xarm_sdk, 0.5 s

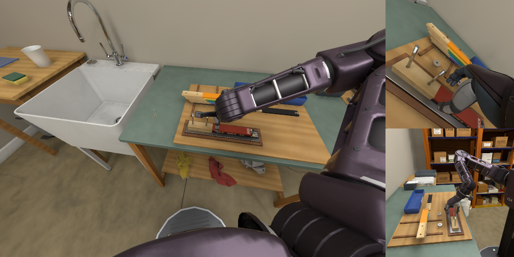R 436 -168 914, 0 0 -100, 94 -34 0, 45, tips 12 11 105, 20 68 105, 6 68 105, -8 34 56, -18 33 49. Base. Camera 126 -16 1304, 61 -11 -79, -18 -98 0
arm.set_servo_cartesian([436.3, -168.0, 914.2, -180.0, 0.1, 70.3])
arm.set_gripper_position(476)
arm.move_thumb(12.2, 10.7, 104.6)
arm.move_index(19.6, 68.5, 105.5)
arm.move_middle(5.6, 68.4, 105.4)
arm.move_ring(-8.4, 33.6, 55.6)
arm.move_little(-17.7, 33.1, 49.4)
base.move(0.0, 0.0, 0.0)

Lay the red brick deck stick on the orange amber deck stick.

arm.set_servo_cartesian([435.8, -167.7, 897.4, -179.9, 0.1, 70.2])
arm.set_gripper_position(480)
arm.move_thumb(12.3, 10.8, 104.6)
arm.move_index(19.6, 69.1, 105.5)
arm.move_ring(-8.4, 33.6, 55.9)
arm.move_little(-17.9, 33.1, 50.3)
base.move(-0.1, 0.1, 0.0)
